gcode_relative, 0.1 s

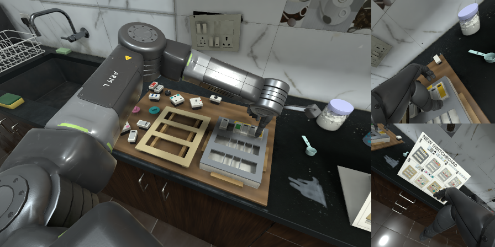R 308 -465 225, 0 0 -100, 97 24 0, 96, tips 15 -12 123, 21 106 124, 4 106 125, -13 107 122, -28 104 102. L 555 117 88, 2 0 -100, -96 -26 -2, 61, tips 14 -7 124, 23 -84 126, 6 -84 125, -10 -42 59, -22 -40 54. Base. Head 38 44. Camera 70 48 540, 54 44 -72, 61 -79 -2

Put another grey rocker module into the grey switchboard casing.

T2 G91 G1 X0.5 Y18.9 Z1.4 A-0.1 B0.2 C-0.2 S60.8
T2 M100 (ring) 0.0 0.5 2.5
T2 M100 (little) 0.7 1.5 1.6
